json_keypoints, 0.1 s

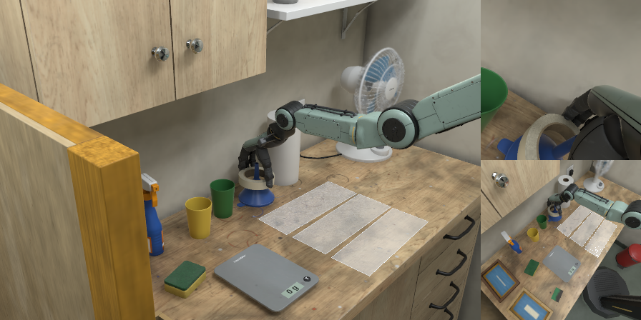R 628 560 83, -1 0 -100, 79 62 -1, 103, tips 20 -4 149, 27 119 150, 5 119 150, -16 114 145. Camera -808 620 842, 90 -1 -44, -1 -100 0
{"arm": {"points": [629.2, 560.9, 203.1, 579.9, 522.4, 83.6, 677.1, 598.6, 82.7], "thumb": [19.6, -3.6, 149.1], "index": [27.2, 118.6, 149.8], "middle": [4.8, 119.3, 149.9], "ring": [-16.0, 113.9, 145.4]}}

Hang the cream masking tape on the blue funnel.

{"arm": {"points": [628.4, 559.8, 185.9, 585.4, 526.3, 66.0, 671.0, 593.4, 65.9], "thumb": [19.8, 19.2, 150.7], "index": [26.6, 103.6, 151.8], "middle": [5.1, 110.0, 150.6]}}
